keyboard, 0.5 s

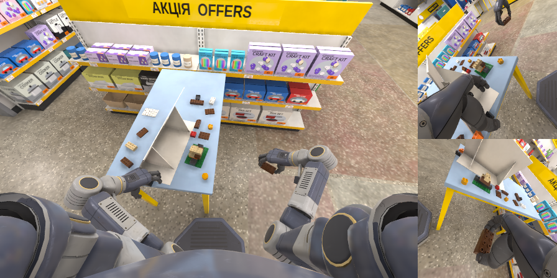R 284 669 288, 1 100 1, -82 0 57, 57, tips 16 11 124, 24 84 125, 7 84 125, -10 43 56, -22 42 51. L -242 620 178, 0 100 0, -70 0 -71, 75, tips 15 -1 124, 24 -92 125, 7 -92 125, -10 -40 66, -21 -39 59. Base. Head 0 56. Camera 1513, 0 83 56, 100 0 0

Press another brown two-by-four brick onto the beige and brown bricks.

R> x15 thumb -1 0 1 L> x1 B 0 8 -1.1
